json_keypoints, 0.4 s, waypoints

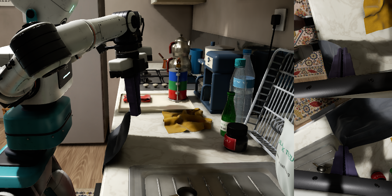R 395 -206 172, 12 0 -99, 57 82 6, 2. L 402 -2 174, 7 0 -100, 100 0 7, 2. Base. Camera 389 -973 446, 5 96 -29, 100 -5 0
{"right": {"points": [381.2, -205.7, 291.5, 389.1, -215.3, 171.6, 401.8, -196.9, 173.1]}, "left": {"points": [393.8, -2.1, 293.5, 412.7, -2.5, 174.5, 390.8, -2.5, 173.0]}, "base": [0.0, 0.0, 0.000]}

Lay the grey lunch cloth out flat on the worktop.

{"right": {"points": [497.1, -206.1, 187.5, 498.2, -214.6, 67.4, 509.6, -198.2, 68.0]}, "left": {"points": [508.1, -1.8, 185.2, 522.0, -1.8, 65.6, 502.0, -1.7, 64.9]}, "base": [0.0, -0.1, 0.000]}
